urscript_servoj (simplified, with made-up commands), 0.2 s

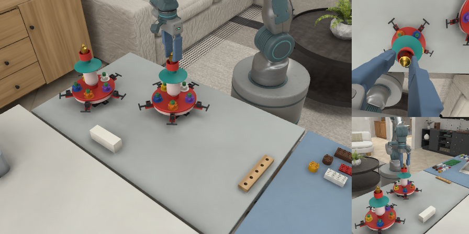R joints 33 6 106 1 68 162, 431 -238 1008, 1 1 -100, -26 -96 -1, 35. Torso joints 35. Base. Camera 1216 465 1640, -56 -49 -67, -64 77 -3
servoj([0.5700, 0.0970, 1.8423, 0.0242, 1.1846, 2.8281])
rq_move(155)
set_torso([0.035])
set_base([0.000, 0.000, 0.0000])

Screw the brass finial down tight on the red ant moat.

servoj([0.5647, 0.1112, 1.8427, 0.0144, 1.1682, 2.5918])
set_base([0.000, 0.000, 0.0001])
